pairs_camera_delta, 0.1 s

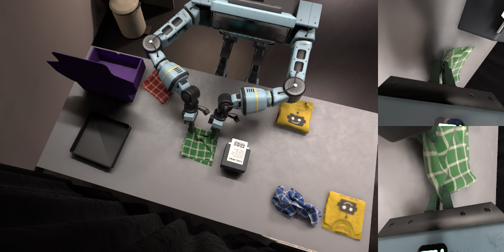R 15 22 1380, 4 82 57, -26 56 -79, 8. L 120 50 1366, -23 76 61, -25 56 -79, 8. Base. Camera 2142, -4 -30 -95

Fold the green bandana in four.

R: position x=+2 y=-8 z=-3 rotation rx=-0.2 ry=+0.5 rz=-0.1 grip=+11 | L: position x=+2 y=-8 z=-3 rotation rx=-0.2 ry=+0.4 rz=-0.1 grip=+12 | base forward=+0 left=+0 turn_left=+0.0
